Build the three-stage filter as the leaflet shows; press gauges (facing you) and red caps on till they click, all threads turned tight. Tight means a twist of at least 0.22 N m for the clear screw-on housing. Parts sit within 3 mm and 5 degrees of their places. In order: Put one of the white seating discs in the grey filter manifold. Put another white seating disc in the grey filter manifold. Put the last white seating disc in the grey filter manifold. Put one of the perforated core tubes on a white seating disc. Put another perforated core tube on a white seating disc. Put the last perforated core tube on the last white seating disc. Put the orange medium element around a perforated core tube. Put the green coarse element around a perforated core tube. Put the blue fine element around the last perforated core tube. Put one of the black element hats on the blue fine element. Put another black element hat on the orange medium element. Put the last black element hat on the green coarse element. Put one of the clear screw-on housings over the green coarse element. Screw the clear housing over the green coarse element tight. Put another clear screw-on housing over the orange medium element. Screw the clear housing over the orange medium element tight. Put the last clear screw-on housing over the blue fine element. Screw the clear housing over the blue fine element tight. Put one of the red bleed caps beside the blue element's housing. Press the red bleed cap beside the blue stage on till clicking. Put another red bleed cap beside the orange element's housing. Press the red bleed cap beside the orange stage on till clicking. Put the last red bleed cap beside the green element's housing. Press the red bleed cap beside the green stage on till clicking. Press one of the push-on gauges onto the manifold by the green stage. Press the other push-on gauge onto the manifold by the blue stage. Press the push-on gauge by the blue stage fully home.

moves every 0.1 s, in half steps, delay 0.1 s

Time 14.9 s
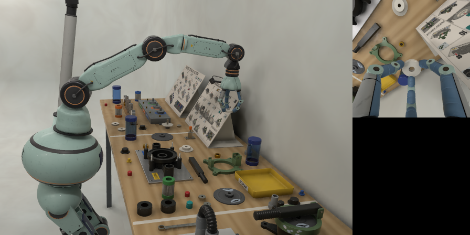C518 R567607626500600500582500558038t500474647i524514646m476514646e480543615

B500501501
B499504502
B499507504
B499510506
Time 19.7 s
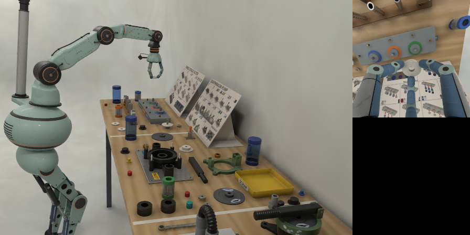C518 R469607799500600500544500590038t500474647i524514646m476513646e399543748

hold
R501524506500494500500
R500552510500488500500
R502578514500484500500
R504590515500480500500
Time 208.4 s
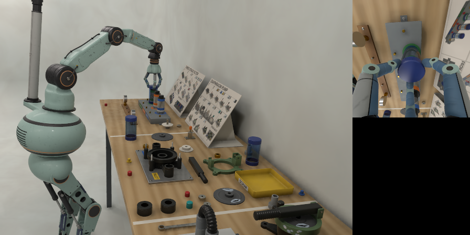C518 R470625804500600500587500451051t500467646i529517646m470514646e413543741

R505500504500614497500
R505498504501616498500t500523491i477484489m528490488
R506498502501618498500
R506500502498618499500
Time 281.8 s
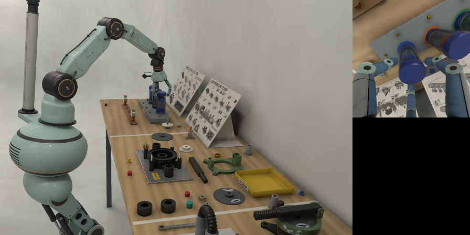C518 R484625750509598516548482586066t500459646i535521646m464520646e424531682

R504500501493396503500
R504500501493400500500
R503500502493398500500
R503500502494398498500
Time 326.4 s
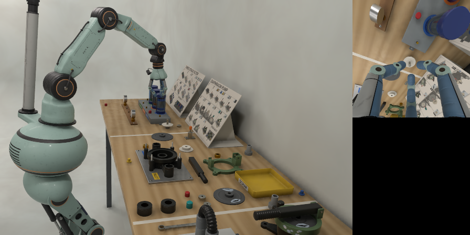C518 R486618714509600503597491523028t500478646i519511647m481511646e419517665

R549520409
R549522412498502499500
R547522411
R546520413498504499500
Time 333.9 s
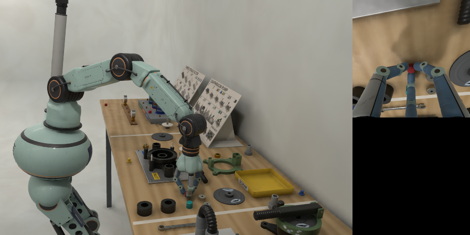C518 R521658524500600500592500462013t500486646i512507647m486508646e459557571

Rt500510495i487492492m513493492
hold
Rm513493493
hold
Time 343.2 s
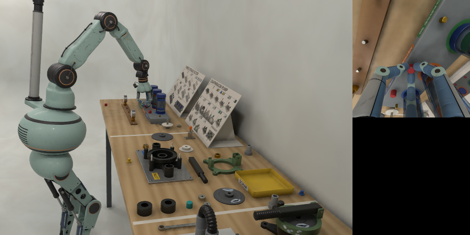C518 R461649773514599504595485527013t500486646i512507646m486508646e406524732

Rt500497500i503501500m498501500
hold
hold
Ri501501500
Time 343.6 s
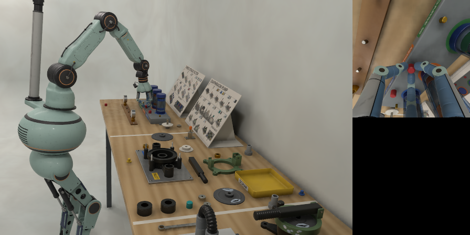C518 R461649773514599504595485527018t500483646i514508647m485509646e406524732

R500494500499500502500t500499500i502501500
R500486500498500506500
R503480500499500509500t500498501
R506480499499500509500
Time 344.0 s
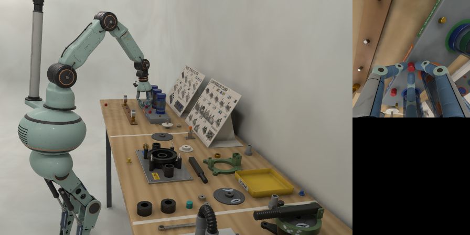C518 R461647773512599503595487527020t500482646i516509647m484509646e406523731

R504488498m499501501
R501496498
hold
hold
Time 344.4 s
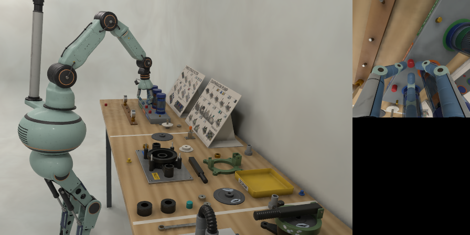C518 R462644773509600503596491527022t500481647i516509647m484510647e407523731

Rt500506500i495498500m505497500
hold
Rt500506500i495498500m505497500
Rt500506500i495497500m505497500
Rt500506500i495497500m505497500
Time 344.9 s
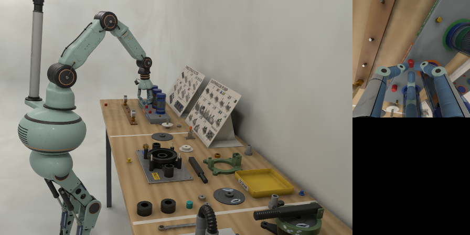C518 R462644773509600503596491527012t500487647i512507647m488507647e407523731

Rt500506500i495497500m505497500
Rt500506499i495497499m506497499
Rt500503499m503498499
Rt500505498i495496497m506496497
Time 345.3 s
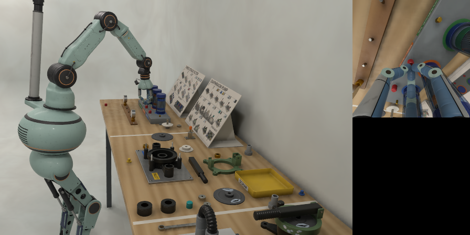C518 R462644773509600503596491527000t500493647i507504647m493504647e407523731

Ri494496497
R500502500
R500506500i495497497
R500510500m506496497
R500512500
R500514500
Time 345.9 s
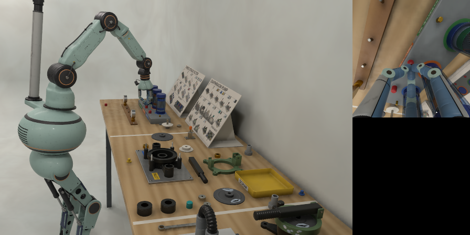C518 R462646773509600503596491527000t500493647i507504647m493504647e407524731

R500518500t500507497i492495496m509495495
R500520500
R502520501
hold
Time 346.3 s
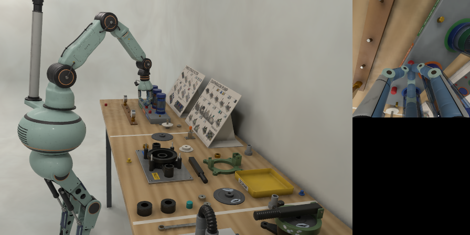C518 R462646773509600503596491527000t500494647i507504647m493504647e408524731

hold
R502506501t500505497i494496496m507495495
R502492501t500498498i500499498m500499497
R502482501t500490500i507504500m493504499
R500476500t500488500i510505500m490505500
R498484499m491505501
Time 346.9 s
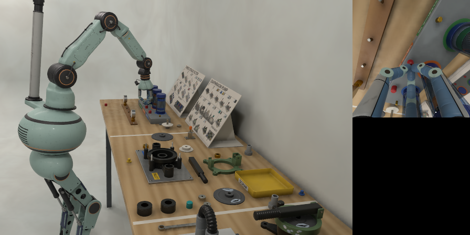C518 R462644773509600503596491527006t500488646i509505646m491505646e406523730

R500492500
hold
hold
hold
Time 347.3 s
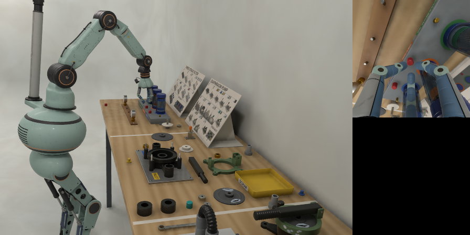C518 R462642773509600503596491527022t500481647i516509646m484509647e406522730

R489480505500496500500t500497500i503502500m497502500
R475460511499490502500
R449454522499484502500
R426462533499480502500i501501500
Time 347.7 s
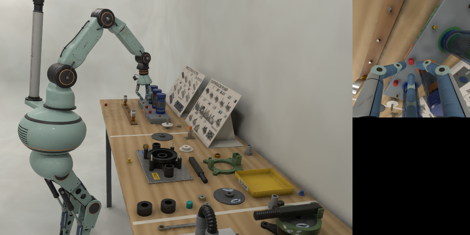C518 R458637774508600503594491532027t500479647i519511646m481511647e403520729

R412468540498478503500
R409474540499478504500
R411478541499480504500
R409482543499480504500
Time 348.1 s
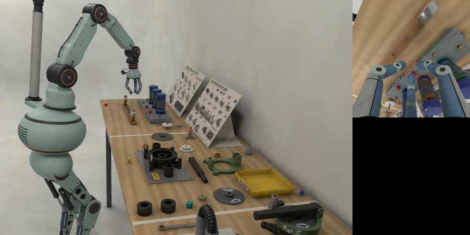C518 R437629784506600503587493548029t500478647i519511646m481511647e391513728

R407484543498478503500
R407486543498476503500
R408490542499478504500
R408496542499478504500
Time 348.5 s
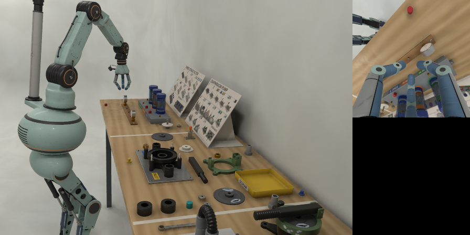C518 R416626793504600502578496563029t500478647i519511646m481511647e383511730

R408508542498478503500
R411524541498478503500
R424546536499478504500
R440566528499478504500
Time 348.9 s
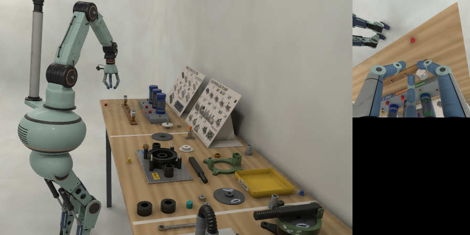C518 R397631802502600501566498575029t500478647i519511646m481511647e378513737

R461574516498482503500
R481568509499486502500
R496546502500492503500
R498526499
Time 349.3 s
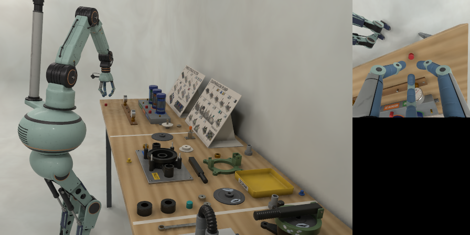C518 R391645805500600500558500582029t500478647i519511646m481511647e378520746

R500512500
hold
hold
R501500498
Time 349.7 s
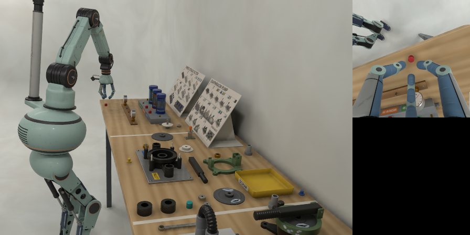C518 R391647805500600500558500582029t500478647i519511646m481511647e379521747

hold
hold
hold
R497518500
R496536499
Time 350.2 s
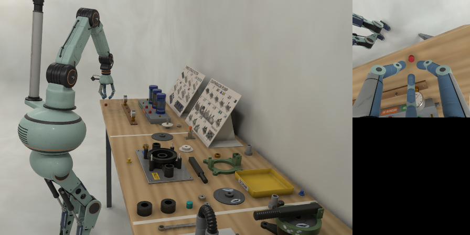C518 R391647805500600500558500581029t500478647i519511646m481511647e379521747

R496544499
R498544499
R500532500
R500520500
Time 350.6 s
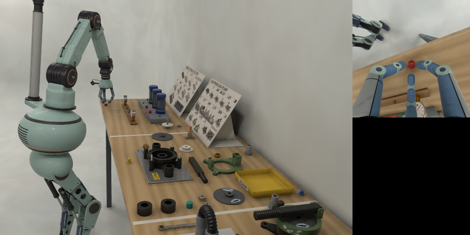C518 R391655804500600500558500582029t500478647i519511646m481511647e380525751

hold
R500504500
hold
hold
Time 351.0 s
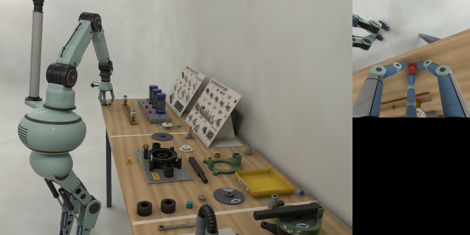C518 R391658804500600500558500581029t500478647i519511646m481511647e380527753

hold
Rt500505500i496498500m505497500
hold
Rt500505500i496498500m505497500
Rt500505500i496497500m505497500
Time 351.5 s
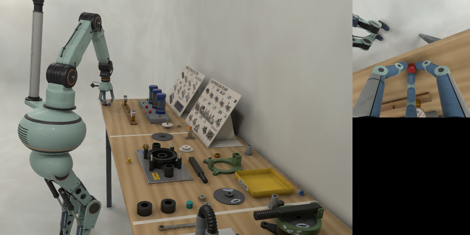C518 R391658804500600500558500581020t500483647i516509646m485509647e380526753

Rt500505500i496497500m505497500
Rt500505500i496497500m505497500
Rt500503498i497498498m504498497
Rt500506496i492495495m509495494
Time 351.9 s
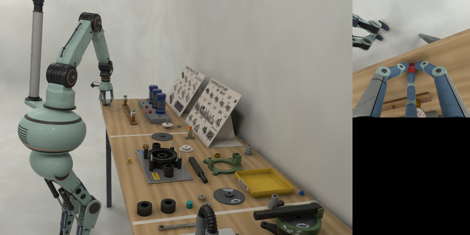C518 R391658804500600500558500581015t500486648i514508647m487508648e380526753

Rt500510494i487493492m514492491
Rt500511494i486493492
hold
Rt500510495
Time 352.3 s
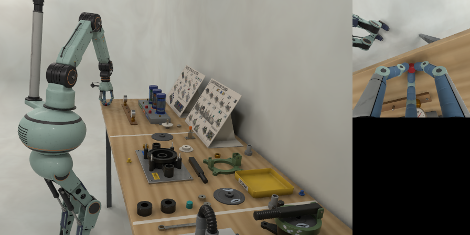C518 R391658804500600500558500581013t500486646i513508646m488507646e380526753

hold
Ri487492493
hold
R500486500
R500460500
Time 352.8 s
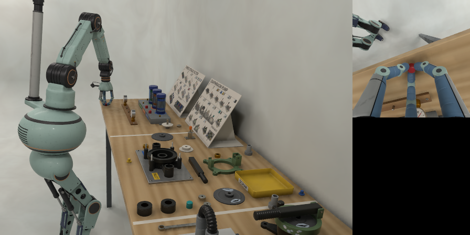C518 R391658804500600500558500581013t500486646i513508646m488507646e380526752

R504432498501506498500
R508410499502516497500
R521400498502522497500
R540402497502524497500
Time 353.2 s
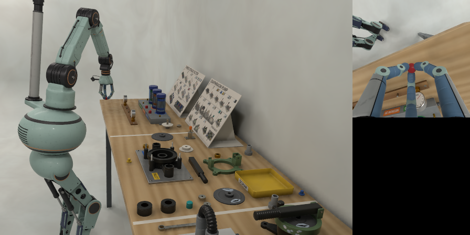C518 R392642804501600502564498577013t500486646i513508646m488507646e378517742

R564418494504526495500
R584444494504526495500
R596470493504526495500
R605492492502524497500
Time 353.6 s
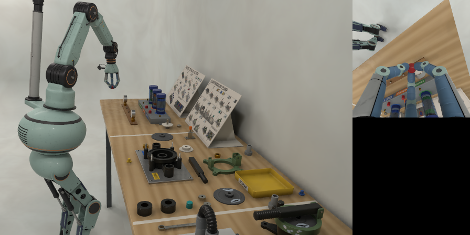C518 R407626803505600504578494563013t500486646i513508646m488507646e381513734

R607508492502524494500
R607520492502526494500
R604528494502526494500
R602534493503524492500
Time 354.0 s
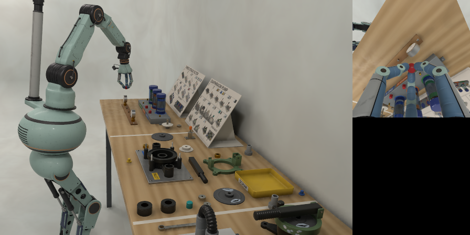C518 R431628801508600504588491547013t500486646i513508646m488507646e391518737

R595538492503522492500
R587544492502522494500
R565548496502520494500
R536544499501512496500
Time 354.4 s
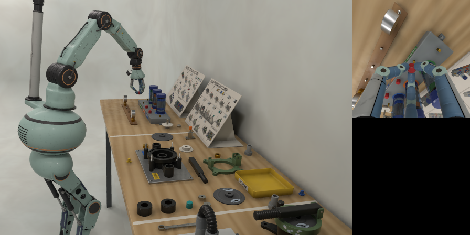C518 R451637799513599504594487531013t500486646i513508646m488507646e400526741

R510534500501506496500
R502526501501502498500
R499518502
R500510500
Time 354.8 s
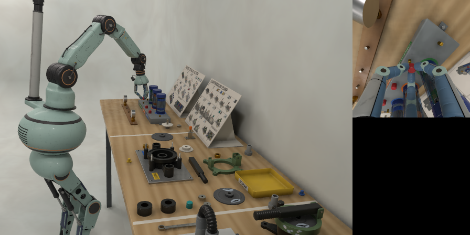C518 R454644799514599504595485527013t500486646i513508646m488507646e402529743

R498504499
hold
hold
hold
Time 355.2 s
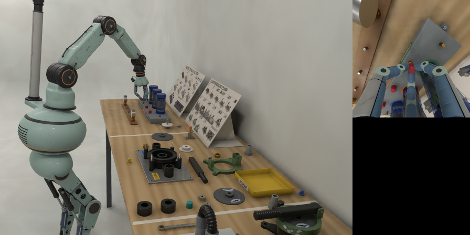C518 R454645799514599504595485527013t500486646i513508646m488507646e402529743

R498508499
R495514496
R497516498
R500514500
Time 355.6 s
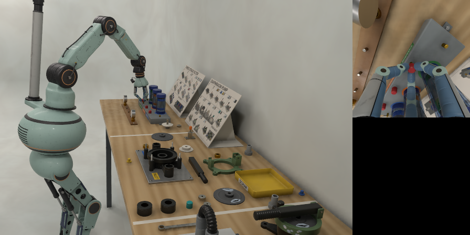C518 R453647799514599504595485527013t500486646i513508646m488507646e403530744

R500510500
hold
hold
Ri486493492m512492493
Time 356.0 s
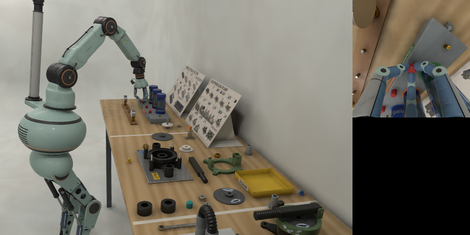C518 R453648799514599504595485527013t500487646i513508646m488507646e403531744

Rt500507497i489494494m509494495
Rt500502499i496498498m503498498
Rt500499500i501500500m499501500
Rt500497500i503501500m498502500
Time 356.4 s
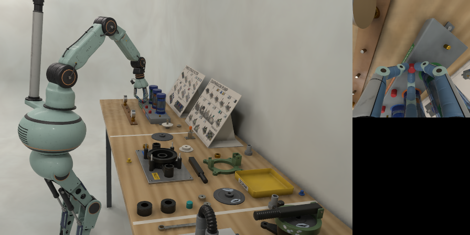C518 R453648799514599504595485527014t500486646i514508646m487507646e403531744

Rm498501500
hold
hold
R500494500499500502500t500499500m499501500
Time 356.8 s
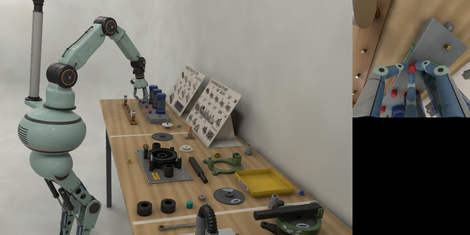C518 R453648799514599504595485527019t500483646i516509646m485509646e403531744

R502486501498500506500m499501500
R503482502499500509500t500498500
R506482502497500508500m499500500
R504488501
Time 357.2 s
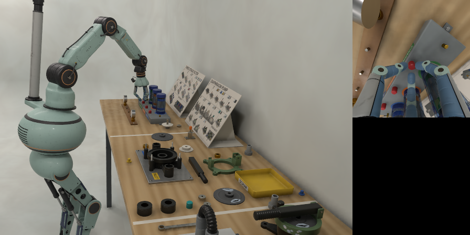C518 R454645799509600502596490527021t500482646i516509646m484510647e404531744

hold
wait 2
Rt500504500i497498500m504498500
hold
Rt500504500i497498500m504498500
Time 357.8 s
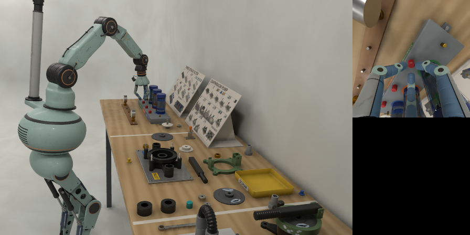C518 R454645799509600502596491527021t500482646i516509646m484509647e404531743

Rt500504500i496498500m504497500
Rt500504500m504497500
Rt500504500i496498500m504497500
Rt500504500i496498500m505497500
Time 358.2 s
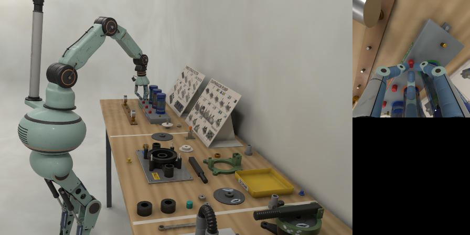C518 R454645799509600502596491527009t500488646i511506646m490506647e404531743

Rt500504501m505498500
Rt500504500i496498500m505497499
Rt500505500i496498500m504498499
Ri496498500m503498499
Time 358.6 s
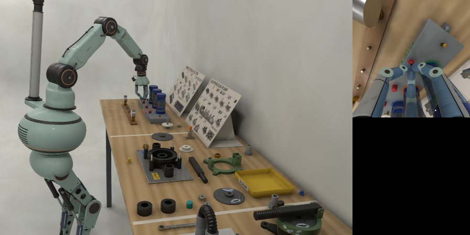C518 R454645799509600502596491527001t500492647i508505647m494504647e404531743

Rt500502499i498499499m503498498
R500504500t500505497i494497497m507495496
R500508500
R500512500
